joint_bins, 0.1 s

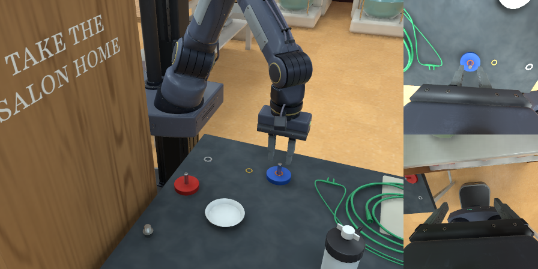R joints -38 28 13 80 -19 89 52, 375 34 257, 0 0 -100, 0 -100 0, 110. L joints 29 15 -23 95 -8 56 -47, 316 543 62, 0 0 -100, 0 -100 0, 31. Torso joints 439. Camera 1053 675 605, -76 -35 -55, -40 92 -2

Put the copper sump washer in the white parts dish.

128 128 128 128 128 128 128 255 128 129 128 128 128 127 128 72 128
